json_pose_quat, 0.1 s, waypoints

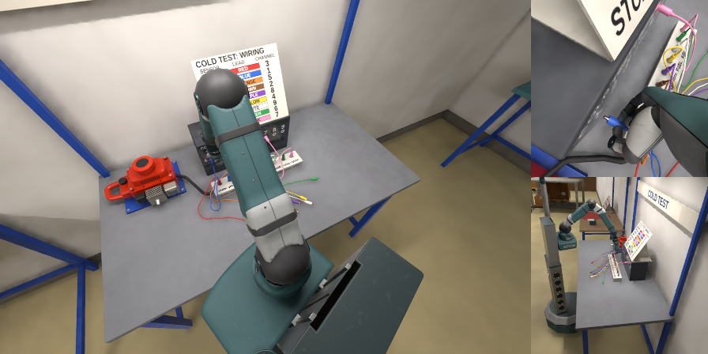R 593 -141 120, 47 47 -75, -28 -73 -63, 1, tips 18 35 106, 19 57 107, 7 44 63. Base. Head -46 54. Camera -9 120 849, 42 -42 -80, -71 -70 0
{"arm": {"position": [0.593, -0.141, 0.120], "rotation": [0.300, -0.911, 0.215, -0.185], "gripper": 0.001, "thumb": [0.018, 0.035, 0.106], "index": [0.019, 0.057, 0.107], "middle": [0.007, 0.044, 0.063]}, "base": [0.000, 0.000, 0.000], "head": [-0.795, 0.936]}

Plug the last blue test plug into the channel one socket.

{"arm": {"position": [0.600, -0.144, 0.120], "rotation": [0.299, -0.911, 0.214, -0.186], "thumb": [0.019, 0.049, 0.098], "index": [0.022, 0.043, 0.098], "middle": [0.007, 0.044, 0.064]}, "base": [0.000, 0.000, 0.001], "head": [-0.781, 0.933]}
